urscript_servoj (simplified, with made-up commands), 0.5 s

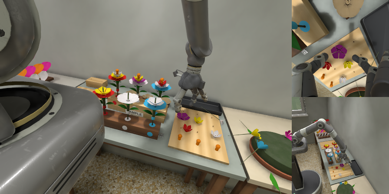R joints 22 51 -5 92 -6 42 -2, 601 -264 92, 2 -2 -100, 78 -62 2, 74, tips 0 -50 176, 30 125 157, 0 48 178, -30 125 157. Torso joints 841. Base. Camera -23 -204 451, 85 20 -49, 27 -96 8
servoj([0.3919, 0.8961, -0.0793, 1.5988, -0.0975, 0.7298, -0.0351])
rq_move(131)
set_thumb([0.000, -0.050, 0.176])
set_index([0.030, 0.125, 0.157])
set_middle([0.000, 0.048, 0.178])
set_ring([-0.030, 0.125, 0.157])
set_torso([0.841])
set_base([0.000, 0.000, 0.0000])

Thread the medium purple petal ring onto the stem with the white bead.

servoj([0.3952, 0.8999, -0.0746, 1.6071, -0.0920, 0.7053, -0.0368])
rq_move(129)
set_thumb([0.000, -0.051, 0.176])
set_base([0.000, 0.000, -0.0001])
